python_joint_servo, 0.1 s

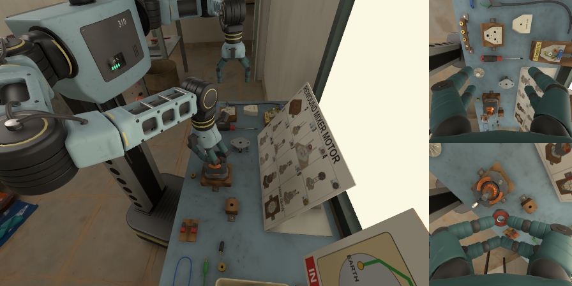R joints 83 41 -96 110 -100 82 -86, 426 -123 164, 0 0 -100, 91 -40 1, 14, tips 19 -15 108, 19 16 108, -19 5 108, -19 -6 109. L joints 81 64 -79 122 -92 95 73, 403 228 251, 0 0 -100, 97 25 0, 90, tips 19 53 131, 19 -53 131, -19 -53 131, -19 53 131. Torso joints 778. Base. Camera 611 -478 619, -29 65 -70, 94 34 -7
right.servo_j([1.441, 0.716, -1.679, 1.919, -1.737, 1.425, -1.504])
right.gripper.move(0.014)
right.move_thumb(0.019, -0.015, 0.108)
right.move_index(0.019, 0.016, 0.108)
right.move_middle(-0.019, 0.005, 0.108)
right.move_ring(-0.019, -0.006, 0.109)
left.servo_j([1.410, 1.110, -1.374, 2.131, -1.604, 1.657, 1.265])
left.gripper.move(0.090)
left.move_thumb(0.019, 0.053, 0.131)
left.move_index(0.019, -0.053, 0.131)
left.move_middle(-0.019, -0.053, 0.131)
left.move_ring(-0.019, 0.053, 0.131)
torso.move(0.778)
base.move(0.000, 0.000, 0.000)

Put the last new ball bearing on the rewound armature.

right.servo_j([1.436, 0.674, -1.681, 1.947, -1.739, 1.432, -1.494])
right.gripper.move(0.000)
right.move_thumb(0.019, -0.009, 0.104)
right.move_index(0.019, 0.006, 0.102)
right.move_middle(-0.019, -0.005, 0.101)
right.move_ring(-0.019, 0.004, 0.101)
